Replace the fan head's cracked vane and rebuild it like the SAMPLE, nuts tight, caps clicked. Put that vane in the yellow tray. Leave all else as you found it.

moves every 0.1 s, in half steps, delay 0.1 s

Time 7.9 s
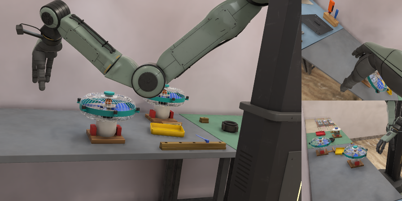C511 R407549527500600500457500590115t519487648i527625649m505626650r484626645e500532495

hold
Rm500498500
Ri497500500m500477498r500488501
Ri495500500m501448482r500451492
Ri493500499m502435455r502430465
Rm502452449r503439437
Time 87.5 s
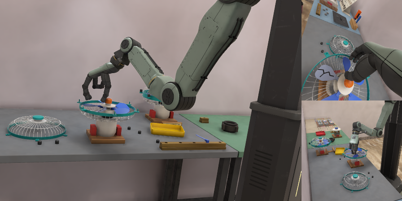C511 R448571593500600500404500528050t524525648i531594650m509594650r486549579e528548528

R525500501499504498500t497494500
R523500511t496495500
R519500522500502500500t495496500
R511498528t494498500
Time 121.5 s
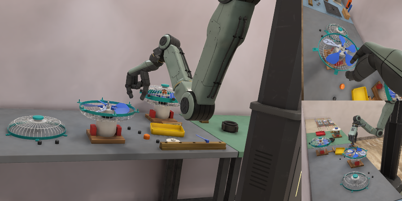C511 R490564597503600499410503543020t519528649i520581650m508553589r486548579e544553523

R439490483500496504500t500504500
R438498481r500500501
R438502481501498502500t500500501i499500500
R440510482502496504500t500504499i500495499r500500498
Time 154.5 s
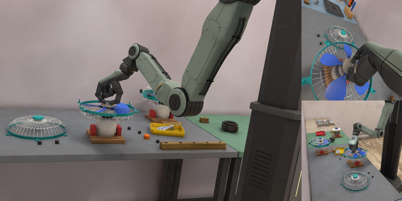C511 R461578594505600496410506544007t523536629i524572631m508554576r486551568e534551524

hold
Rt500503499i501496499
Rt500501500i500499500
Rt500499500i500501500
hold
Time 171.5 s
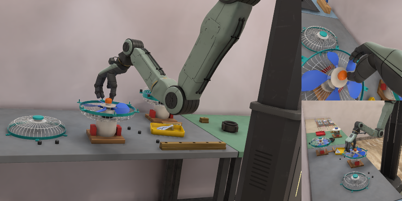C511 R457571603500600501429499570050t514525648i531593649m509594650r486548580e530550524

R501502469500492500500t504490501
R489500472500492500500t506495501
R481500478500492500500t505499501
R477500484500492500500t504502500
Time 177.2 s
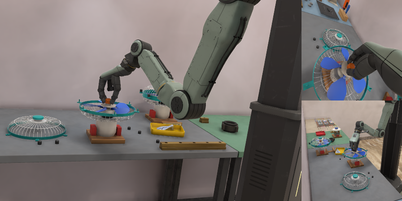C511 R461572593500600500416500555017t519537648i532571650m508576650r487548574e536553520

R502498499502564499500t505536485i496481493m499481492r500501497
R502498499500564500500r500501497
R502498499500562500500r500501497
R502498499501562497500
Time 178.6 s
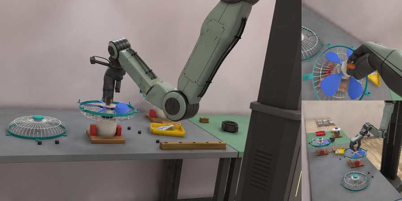C511 R460572593500600501485499599017t519537648i532572650m507575650r487552567e529552515

Rt500499500i499500500
Ri499500500m500500499
R502498499t500497499i499502499m500503499
R502498499500494500500t500493500i499509499m500507500r500498504
R500498500500468500500t500490500i499513498m501512500r500498506
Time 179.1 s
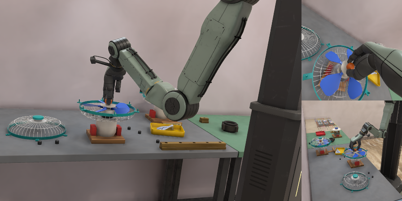C511 R461571593501600501485500599022t519535648i532575651m507578649r487552567e529552515

R500502500500440500500t500491500i499514499r500499506
R503502501500428500500t500495500i499507500m501505500r500499507
R503500501499426503500i500501501m501500500r500499506
R500500500499426503500r500498505
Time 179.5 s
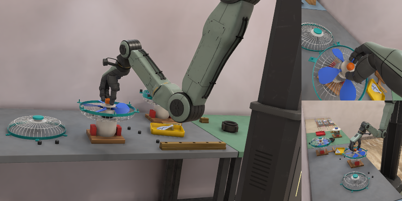C511 R461571593501600501449500586045t519525648i531589649m508589650r487550574e534554515

R500500500500428500500r500499503
R499500503500426500500
R499500503498424501500
R501498502498440501500
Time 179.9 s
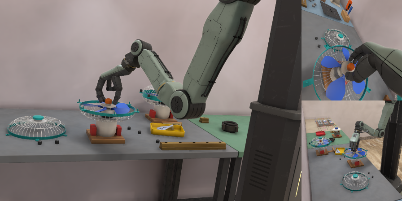C511 R461572593500600501408500539044t519525648i531588650m508588650r487548579e535552521

R501498502499470503500
hold
hold
hold
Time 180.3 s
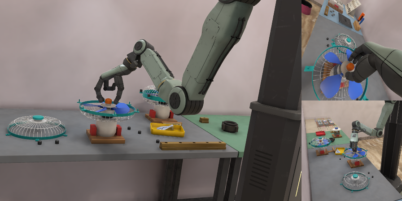C511 R461571593499600501402499520044t519525648i531588650m508588650r487548579e534550526

hold
R500502500499500498500i500498500m500499500
Rt500504500i500495500m500496500
Ri500495500m500496500
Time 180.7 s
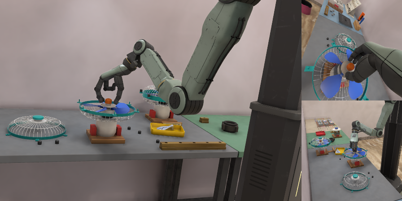C511 R461572593500600501402500520043t519525648i531587650m508587649r487548579e534550526

Ri500495500m500496500
Rt500503500i500495500m500496500
Rt500503500i500495500m500496500
Ri500495500m500496500
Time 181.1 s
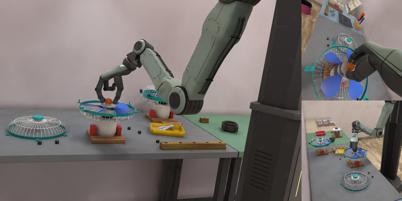C511 R461572593500600501402500520033t519529648i531580650m508582650r487548579e534550526

Rt500503500i500495500m500496500
Rt500503500i500495500m500496500
Rt500503500i500494500m500496500
Rt500504500i500499499m500496500
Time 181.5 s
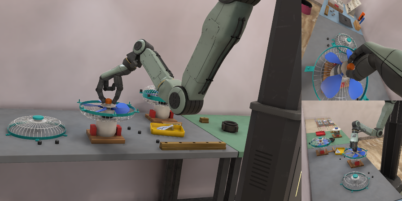C511 R461572593500600501402500520024t519533648i531575650m508577650r487548579e534550526

Rt500504500i499500499m500500501
R502500499500504500500t500505499i499495499m500498499
R502500499500526500500t502518495i498487497m499491496r500500497
R500500500500550500500t503525491i498482495m499486494r500500496
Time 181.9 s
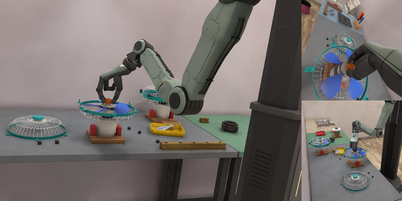C511 R461571593500600500403500524021t519535648i531575650m508576650r487548579e534550526

R500500500500562500500t504526491i497483494m499486494
R502500499502564499500t505529489i496483494m499485493r500500497
R503500501502564499500t506532487i496483493m499482492r500500497
R504500503502564499500t506533486i496482492m499481491r500500497
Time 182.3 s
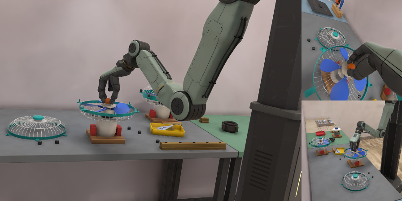C511 R460572593500600500423500564017t517537648i531571650m508576650r487548575e536553519

R504500503502564499500r500501497
R504500500500566500500t507533487i497482493r500501497
R505500502499566498500
R505498502499560498500r500501497
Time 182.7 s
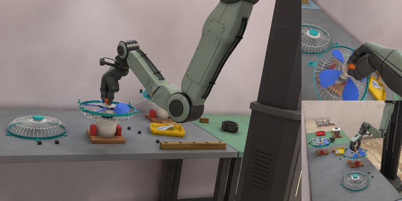C511 R460572593499600501457499590016t516538647i531571649m508576650r487549571e533554514

R506498499501538497500
Rt510533487i496484494m499479491r500501498
R506498499499504498500
Rt512533486m499479490r500502499
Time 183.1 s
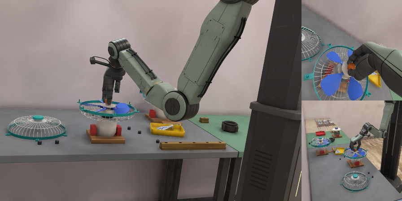C511 R460572593500600501484499599016t515538647i532569649m508577650r487550569e529553514

hold
hold
hold
Rt513533487i496484493
hold
hold
Rt514533486
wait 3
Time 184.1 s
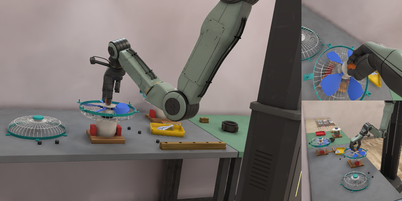C511 R460572593500600501484499599016t516538647i532569649m508577650r487552567e529552514

R506498499499522498500
R506498499499544498500
R504498500499552498500
R504498500500548500500
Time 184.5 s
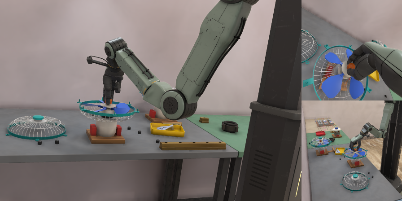C511 R460572593500600501500499600015t518538647i532570650m508576649r487552567e527552515

R506498499499532498500t513533486i495483493m499479490
hold
R506498499497504499500
hold
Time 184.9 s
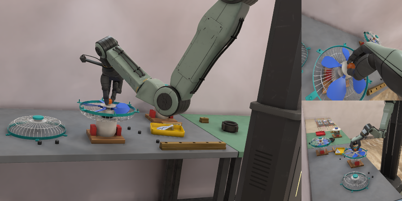C511 R460572593501600501522499598015t518538647i532570649m508576649r487552567e522550517

hold
R506498499499518498500t514535484i495481492m499478489
R506498499499534498500t514537483i495480491m499477488
R506498499499538498500t514538482
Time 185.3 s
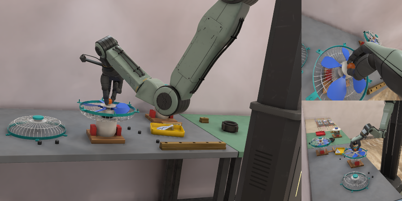C511 R460572593500600501526499596015t518538647i532570650m508576649r487552567e521549517

R505498497499536498500
R505498497498524501500
hold
hold
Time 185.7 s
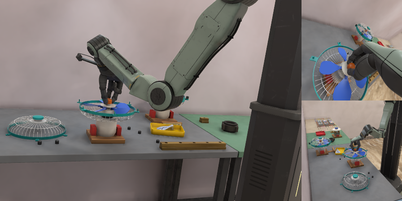C511 R460572593500600501547499588015t517538647i532569649m509577649r487552567e516546519

R505498497499504498500
hold
Rt517538482m497475487
hold
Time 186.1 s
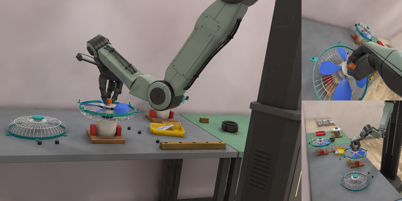C511 R460572593500600501547499588015t517538647i532569649m509577649r487552567e516546519

hold
Rt512528489i496485494m504485493
Rt503508498i498495499m504496499
R506498499t499500500i499500500m501502501
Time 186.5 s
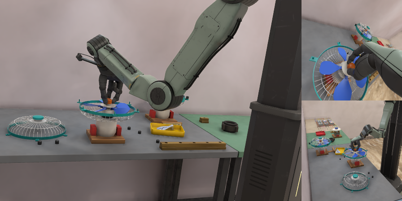C511 R460572593500600501547499588013t518539647i533570649m501572648r487552567e516546519

Rt499499500i499500500m500502501
Ri499500499m500502500
R504498498t500500499i499500499m501502500
Rt500498499i500502499m500504499
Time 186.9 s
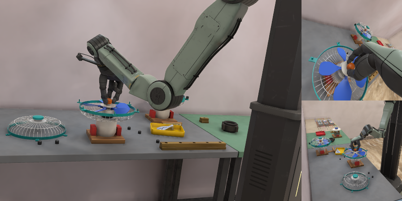C511 R460572593500600501548499588018t517536648i533572650m504575649r487552567e516546519

R504498498497494499500t501494500i500509499m501508500r500498504
R504500498497466499500t502489501i500514499m502512501r500499506
R502502499500434500500i497517499m503511501r500499506
R502500499500420500500i497509501m502506501r500499506
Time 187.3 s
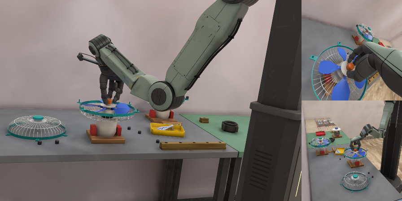C511 R460571593501600500544500590028t517532647i533578649m505581649r487551569e518547519

R502500499500418500500t501498501i498502501m502502500r500498505
R500500500501420502500i500497501m501499500r500498505
R500500500501424502500m501498500
R500500500499426503500i500499500
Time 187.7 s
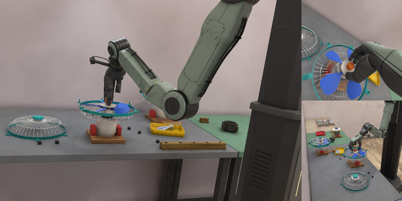C511 R461572593501600501479500598046t519524649i531589650m508590650r487549578e530553515

R500500500498428501500r500500501
R501500502501446502500
R501498502501474502500
hold
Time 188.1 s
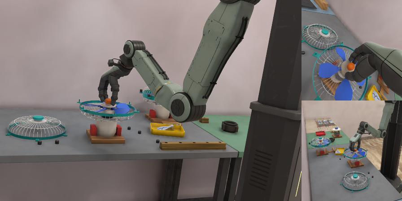C511 R461572593500600501434499575044t519524649i531588650m508588650r487548580e535554516

hold
hold
Rt500504500i500497500m500497500
R500502500t500506500i500496500m500495500
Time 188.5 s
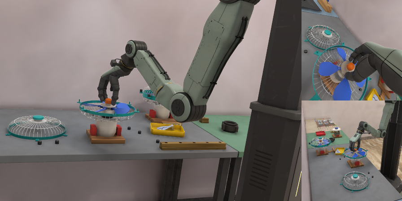C511 R461571593500600501432499574044t519524649i531588650m508588650r487549580e535554516

Ri500496500m500495500
Rt500505500i500496500m500495500
Rt500505500i500496500m500495500
Rt500505500i500496500m500495500
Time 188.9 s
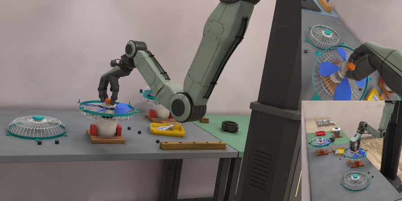C511 R461572593500600501432499574033t519530649i531583650m508582650r487549580e536554516

Rt500505500i500496500m500495500
Rt500505500i500496500m500495500
Rt500504500i500496500m499500500
Rt500500499i500495500m500501499
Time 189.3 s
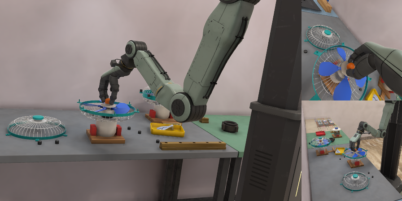C511 R461572593500600501432499574022t520536649i531578650m508577650r487549580e535554516

Ri500495500
Rt500509498i499497499m500495499
Rt502525492i498491496m499488496r500500497
Rt503528491i498489496m499487496r500500496
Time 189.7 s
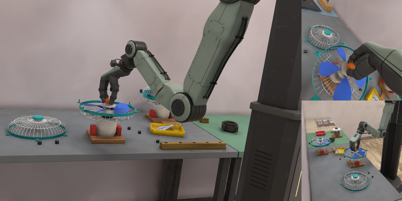C511 R461572593500600501432499574020t519537648i531575650m508577650r487549580e535554516

Rt503530489i498487495m499486494
Rt503531488i498486495m500485493r500500497
Rt503532487i498485495m500484493r500500497
Rr500500497
Rt503533487r500500497
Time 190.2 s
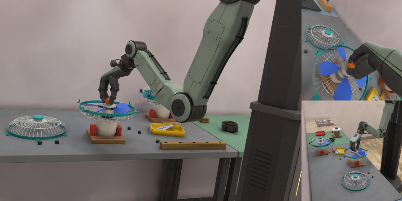C511 R461572593500600501432499574017t520539648i531574649m508577649r487549575e536554516

Rt503534486i497485495m499483493r500501497
Rt504535485i497484494r500501497
Rm499482492r500501497
Rt504536484i497483494r500501497
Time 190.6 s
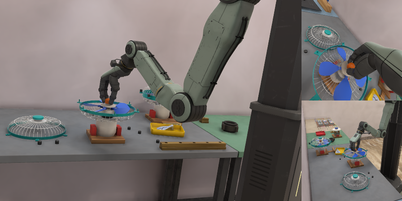C511 R461572593500600501432499574017t520539648i531574649m508577649r487549571e536554516

Rt504540482i497481493m499480491
Rt505542480i497480492m498479490r500502499
hold
hold
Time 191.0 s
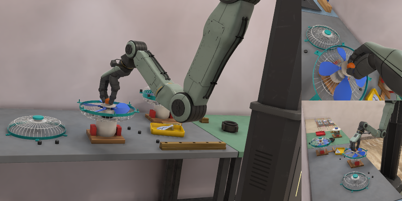C511 R461572593500600501432499574017t520539648i531574649m509577649r487550568e536554516

R498498501500514500500
R498498501500536500500
R498498501500550500500
R498498501500554500500
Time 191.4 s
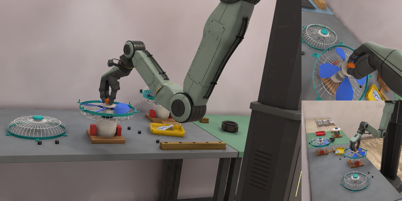C511 R461572593500600501442500582015t518540648i532574649m506575649r487552568e535554515

R499498503500556500500
R501498502500556500500
R504498503502556499500t514540481i496484493m501479490
R504496503499558498500
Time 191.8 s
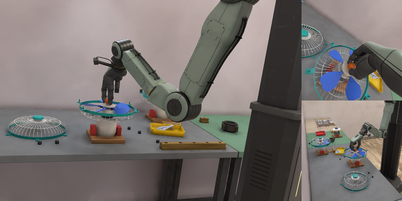C511 R460572592500600501479499598013t510541647i532571648m506577649r487552568e530553514

R505496502499544498500t520540481i496486494m500477489
hold
R509496500499508498500t524539482m497475489
Rt525540482
